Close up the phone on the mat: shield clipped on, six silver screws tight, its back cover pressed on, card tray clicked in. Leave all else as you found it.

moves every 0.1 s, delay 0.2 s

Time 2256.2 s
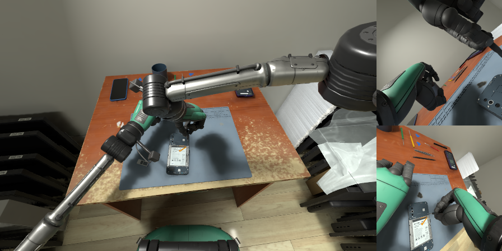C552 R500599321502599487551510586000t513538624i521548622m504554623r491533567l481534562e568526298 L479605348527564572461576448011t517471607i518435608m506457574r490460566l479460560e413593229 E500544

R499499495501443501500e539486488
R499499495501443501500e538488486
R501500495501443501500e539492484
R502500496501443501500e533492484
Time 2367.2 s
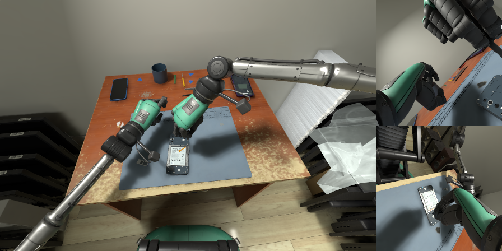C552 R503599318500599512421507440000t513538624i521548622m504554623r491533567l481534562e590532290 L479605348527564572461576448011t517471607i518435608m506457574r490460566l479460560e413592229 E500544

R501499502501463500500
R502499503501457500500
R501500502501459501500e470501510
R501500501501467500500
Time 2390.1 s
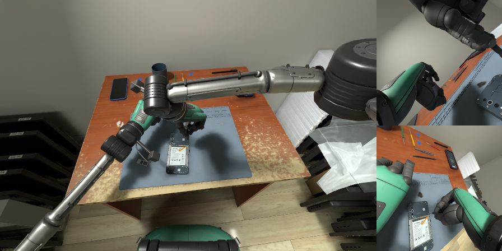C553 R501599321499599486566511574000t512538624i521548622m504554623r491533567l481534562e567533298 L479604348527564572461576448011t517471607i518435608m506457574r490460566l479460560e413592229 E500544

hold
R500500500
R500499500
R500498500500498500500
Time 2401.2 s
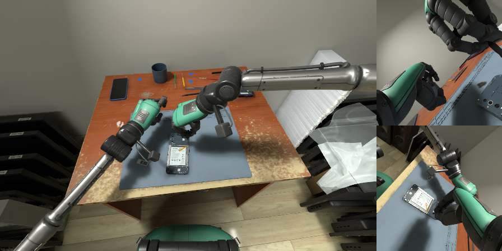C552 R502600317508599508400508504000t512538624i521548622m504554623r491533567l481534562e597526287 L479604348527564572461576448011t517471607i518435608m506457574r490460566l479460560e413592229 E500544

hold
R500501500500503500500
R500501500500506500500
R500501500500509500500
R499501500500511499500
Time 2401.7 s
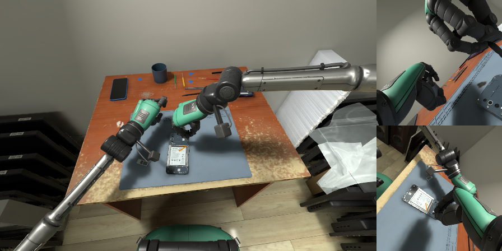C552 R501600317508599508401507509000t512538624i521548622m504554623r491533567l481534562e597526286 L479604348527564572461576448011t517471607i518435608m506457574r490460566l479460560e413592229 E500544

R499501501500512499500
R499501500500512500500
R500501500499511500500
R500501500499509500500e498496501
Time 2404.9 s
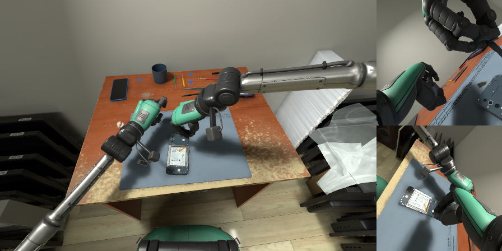C552 R501599317508599508400508505000t512538624i521548622m504554623r491533567l481534562e596526287 L479605348527564572461576448011t517471607i518435608m506457574r490460566l479460560e413592229 E500544

R503500500501447501500
R503499501501445501500
R503499502501444500500
R502500503501447500500e463502515
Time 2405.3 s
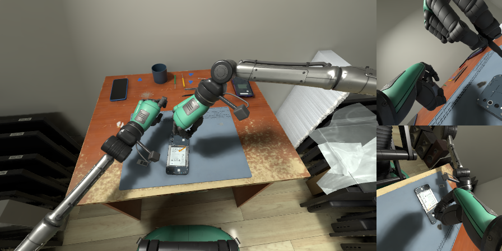C552 R503599318499599512427507432000t512538624i521548622m504554623r491533567l481534562e589535290 L479605348527564572461576448011t517471607i518435608m506457574r490460566l479460560e413592229 E500544

R501500503501455500500
R501500502501467500500
R501500501
R501501500501497500500
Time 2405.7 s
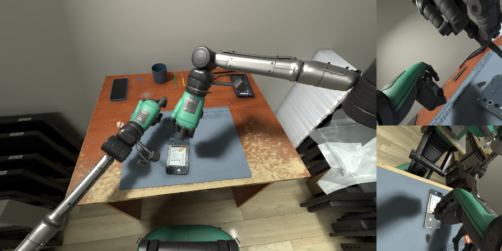C552 R503599319491599509480507402000t512538624i521548622m504554623r491533567l481534562e577535295 L479605348527564572461576448011t517471607i518435608m506457574r490460566l479460560e413592229 E500544

R501501500500505499500
R500501499500507499500
hold
hold
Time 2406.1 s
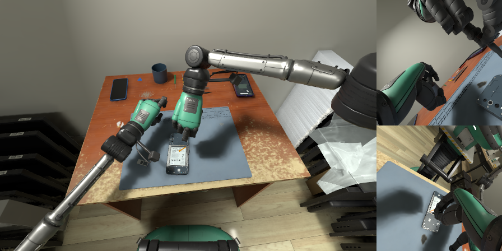C552 R503599319491599509480508402000t512538624i521548622m504554623r491533567l481534562e577536295 L479604348527564572461576448011t517471607i518435608m506457574r490460566l479460560e413592229 E500544

R500500500500502500500
R500500500500504500500
hold
hold
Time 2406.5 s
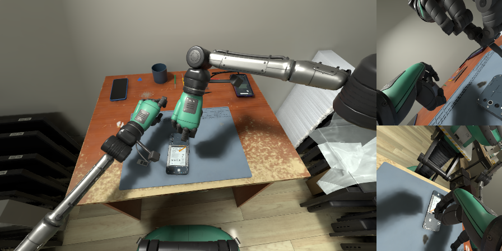C552 R503599319492599510476508403000t512538624i521548622m504554623r491533567l481534562e577536295 L479605348527564572461576448011t517471607i518435608m506457574r490460566l479460560e413592229 E500544

R500500500500502500500
R500500499500503500500
R500500499500503500500
hold
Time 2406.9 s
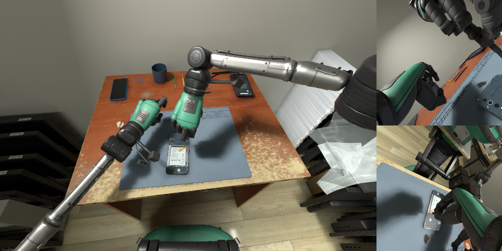C552 R503600319492599510473508404000t512538624i521548622m504554623r491533567l481534562e578536295 L479605348527564572461576448011t517471607i518435608m506457574r490460566l479460560e413592229 E500544

hold
R500500500500502500500
R500500500500503500500
R500500500500503500500
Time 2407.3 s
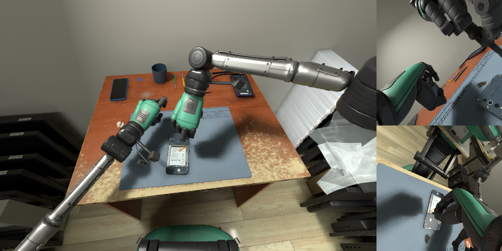C552 R503600319492599510471508405000t512538624i521548622m504554623r491533567l481534562e578536295 L479605348527564572461576448011t517471607i518435608m506457574r490460566l479460560e413592229 E500544

Re501496500
hold
hold
hold
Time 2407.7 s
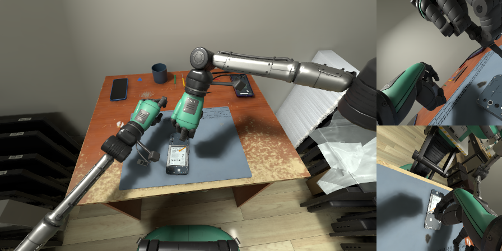C552 R503600319493599511468508406000t512538624i521548622m504554623r491533567l481534562e579535294 L479605348527564572461576448011t517471607i518435608m506457574r490460566l479460560e413592229 E500544

R500499500500502500500
R500499499500503500500
R500499499500503500500
hold
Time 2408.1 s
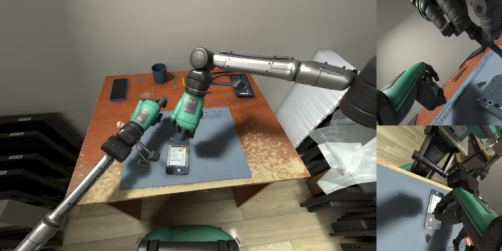C552 R503600319493599511466508406000t512538624i521548622m504554623r491533567l481534562e579535294 L479605348527564572461576448011t517471607i518435608m506457574r490460566l479460560e413592229 E500544

R500500500
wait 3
R500500500
hold
R500501500
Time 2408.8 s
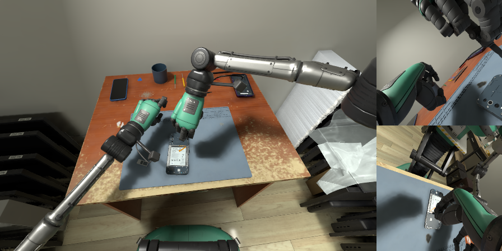C552 R503600319493599511465508407000t512538624i521548622m504554623r491533567l481534562e580535294 L479605348527564572461576448011t517471607i518435608m506457574r490460566l479460560e413592229 E500544

hold
hold
hold
hold
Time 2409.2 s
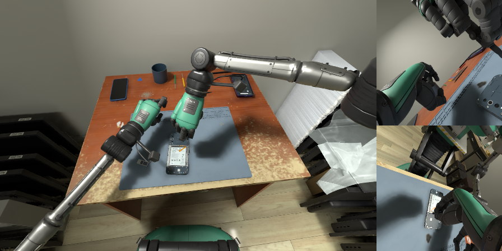C552 R503600319493599511465508407000t512538624i521548622m504554623r491533567l481534562e580535294 L479605348527564572461576448011t517471607i518435608m506457574r490460566l479460560e413592229 E500544

R501501500
hold
R501501500
R501501500500503500500
R500501500500507500500
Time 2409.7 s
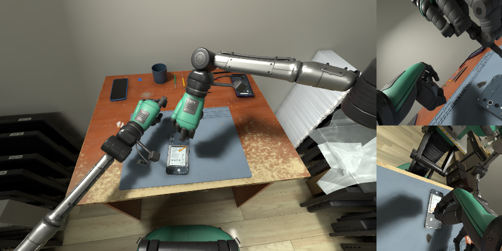C552 R503600319493599511465508407000t512538624i521548622m504554623r491533567l481534562e580536294 L479605348527564572461576448011t517471607i518435608m506457574r490460566l479460560e413592229 E500544

R500501499500511500500
R500501499500513500500
R500501499500514500500
R499501499499514500500
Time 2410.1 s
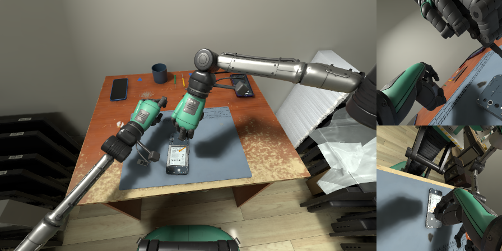C552 R504600319494599512453508412000t512538624i521548622m504554623r491533567l481534562e583536293 L479605348527564572461576448011t517471607i518435608m506457574r490460566l479460560e413592229 E500544

R499501499499512500500
R500501500500510500500
hold
hold
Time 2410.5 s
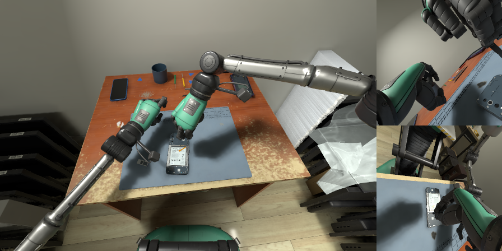C552 R503600318497599512439508421000t512538624i521548622m504554623r491533567l481534562e586536292 L479605348527564572461576448011t517471607i518435608m506457574r490460566l479460560e413592229 E500544

hold
R500501500499504500500e502496500
R499501499499508500500
R499501499500512500500
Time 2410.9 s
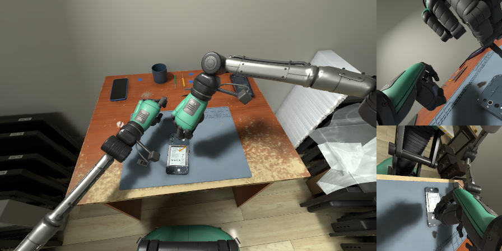C552 R503600318497599512437507423000t512538624i521548622m504554623r491533567l481534562e587536292 L479605348527564572461576448011t517471607i518435608m506457574r490460566l479460560e413592229 E500544

R499500499500514500500
R500501499500514500500
R500501500500511500500
R499501500500507500500
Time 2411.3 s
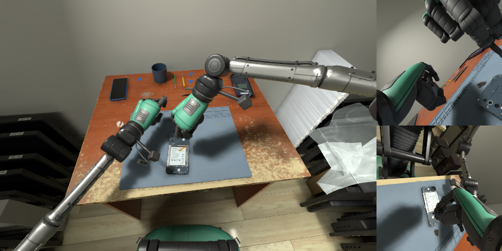C553 R503600318499599512424507435000t512538624i521548622m504554623r491533567l481534562e590534290 L479604348527564572461576448011t517471607i518435608m506457574r490460566l479460560e413592229 E500544

hold
hold
hold
R501501499499503500500
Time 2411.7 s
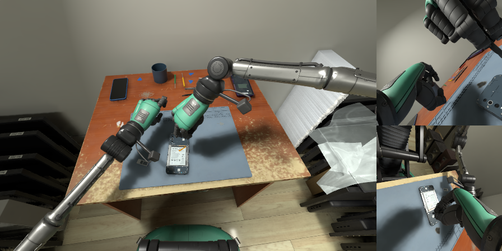C552 R503600318500599513420507440000t512538624i521548622m504554623r491533567l481534562e591534290 L479604348527564572461576448011t517471607i518435608m506457574r490460566l479460560e413592229 E500544

R500501499499507500500
R500501499500512499500
R499501500500514499500
R499501500500514500500
R499501500500511500500
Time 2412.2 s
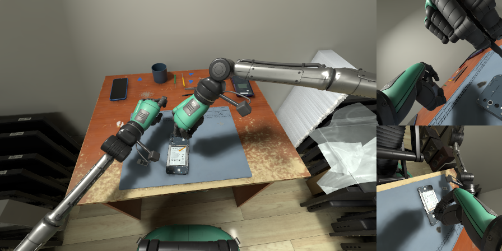C553 R503600318502599512414508449000t512538624i521548622m504554623r491533567l481534562e593534289 L479604348527564572461576448011t517471607i518435608m506457574r490460566l479460560e413592229 E500544

R500501499500506500500e502494499
hold
hold
hold
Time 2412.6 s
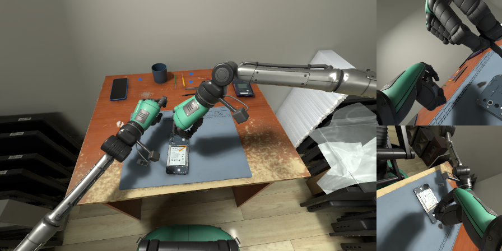C552 R503600317503599512409508460000t512538624i521548622m504554623r491533567l481534562e594532288 L479604348527563573461576448011t517471607i518435608m506457574r490460566l479460560e413592229 E500544

hold
R500501500500497500500
R500500500500494500500
R500500500500492500500
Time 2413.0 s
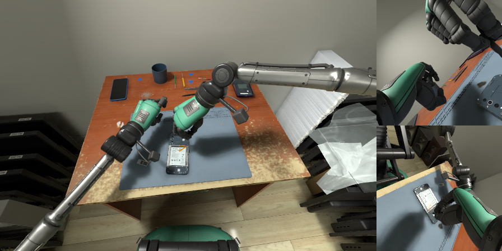C552 R503600318503599512410508458000t512538624i521548622m504554623r491533567l481534562e594532288 L479605348527564572461576448011t517471607i518435608m506457574r490460566l479460560e413592229 E500544

R501500500500491500500
R501499501500493500500
R501498501500495500500
R500498501500490500500
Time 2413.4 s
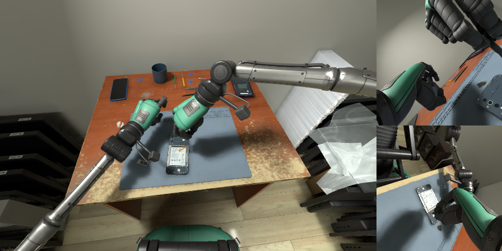C552 R503600318502599512414508449000t512538624i521548622m504554623r491533567l481534562e593533289 L479605348527564572461576448011t517471607i518435608m506457574r490460566l479460560e413592229 E500544

R500498500500482500500
R500498501500472500500
R501499501500464500500e476503511
R501499502501460500500
